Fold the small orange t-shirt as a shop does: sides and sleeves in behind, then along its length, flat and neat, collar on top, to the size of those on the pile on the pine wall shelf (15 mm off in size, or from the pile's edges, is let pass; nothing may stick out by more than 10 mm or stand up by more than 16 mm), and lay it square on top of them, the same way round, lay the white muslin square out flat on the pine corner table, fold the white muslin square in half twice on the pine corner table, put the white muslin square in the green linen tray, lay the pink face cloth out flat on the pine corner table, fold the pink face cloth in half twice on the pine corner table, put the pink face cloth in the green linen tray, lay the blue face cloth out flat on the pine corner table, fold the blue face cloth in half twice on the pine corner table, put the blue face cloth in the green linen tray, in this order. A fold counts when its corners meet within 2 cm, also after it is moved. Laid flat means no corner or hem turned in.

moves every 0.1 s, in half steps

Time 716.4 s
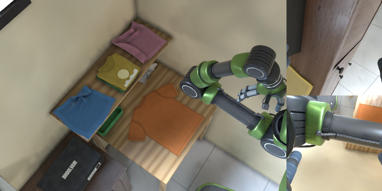C564 R589742359501600499407502536118t500438650i512574647m488574647e538760390 L424907290455588517582548468126t500575645i512426647m488426647e515839256

R503500497 L502498499t500499500i500501500m500501500
R505498496 L501496491503492501500t500491500i500509500m500509500
L498490482505478502500t500488500i500512500m500512500
L497486472509464501500t500489500i500511500m500511500
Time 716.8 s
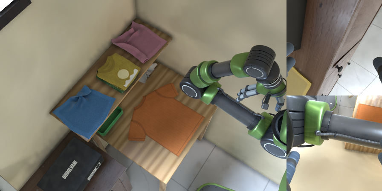C564 R589742359501600499406502535119t500437650i512574647m488574647e538761390 L423907289454587516583549474113t500566646i512436647m488436647e515839255

L497484465509458501500t500489500i500511500m500511500
L500484462511454501500t500489500i500511500m500511500
L501484460510454499500t500489500i500511500m500511500
L501482460510454499500t500489500i500511500m500511500
